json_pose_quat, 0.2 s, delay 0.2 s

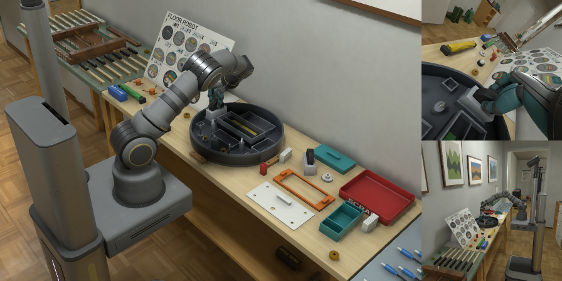R 526 198 88, -1 2 -100, 1 100 2, 13, tips 13 26 105, 18 52 105, 3 52 105. Base. Camera -397 -824 922, 53 61 -59, 75 -66 1
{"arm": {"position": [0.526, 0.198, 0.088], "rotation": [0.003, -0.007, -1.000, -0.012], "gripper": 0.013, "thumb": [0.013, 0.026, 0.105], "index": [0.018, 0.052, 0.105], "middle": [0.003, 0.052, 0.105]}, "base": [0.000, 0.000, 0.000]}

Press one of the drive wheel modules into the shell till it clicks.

{"arm": {"position": [0.525, 0.198, 0.079], "gripper": 0.000, "thumb": [0.018, 0.058, 0.089], "index": [0.016, 0.030, 0.095], "middle": [0.004, 0.042, 0.101]}}
